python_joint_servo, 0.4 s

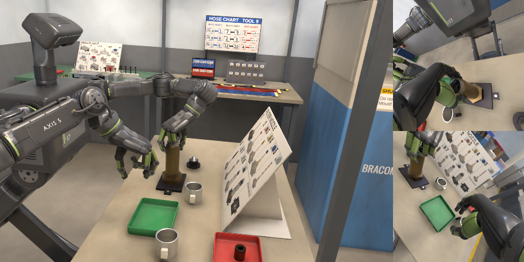R joints 110 76 -83 134 88 -76 39, 376 -231 177, 0 0 -100, 92 39 0, 39, tips 14 19 124, 24 74 125, 6 74 125, -10 40 66, -21 39 60. L joints 96 20 -85 75 131 -99 -88, 430 39 139, 0 1 -100, 86 51 0, 40, tips 14 -18 125, 23 -73 126, 6 -73 126, -10 -43 56, -22 -42 51. Torso joints 350. Base. Camera 581 -942 572, -7 94 -35, 99 10 6
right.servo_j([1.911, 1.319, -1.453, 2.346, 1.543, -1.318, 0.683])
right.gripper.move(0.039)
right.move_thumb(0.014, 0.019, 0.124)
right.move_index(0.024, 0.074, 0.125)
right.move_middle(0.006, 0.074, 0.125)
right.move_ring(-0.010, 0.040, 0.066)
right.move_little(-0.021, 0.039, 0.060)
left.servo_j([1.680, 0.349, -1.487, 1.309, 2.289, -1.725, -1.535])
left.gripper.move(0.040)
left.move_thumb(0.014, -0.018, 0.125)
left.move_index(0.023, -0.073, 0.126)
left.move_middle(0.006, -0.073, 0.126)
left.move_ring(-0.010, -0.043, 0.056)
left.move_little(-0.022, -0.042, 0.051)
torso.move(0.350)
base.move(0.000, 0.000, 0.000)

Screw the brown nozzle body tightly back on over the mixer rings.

right.servo_j([1.912, 1.322, -1.452, 2.349, 1.545, -1.319, 0.684])
right.gripper.move(0.040)
right.move_thumb(0.015, 0.019, 0.124)
right.move_middle(0.006, 0.073, 0.125)
left.servo_j([1.689, 0.355, -1.483, 1.321, 2.295, -1.722, -1.524])
left.gripper.move(0.025)
left.move_thumb(0.015, -0.031, 0.121)
left.move_index(0.023, -0.067, 0.124)
left.move_middle(0.005, -0.067, 0.124)
left.move_little(-0.021, -0.041, 0.052)
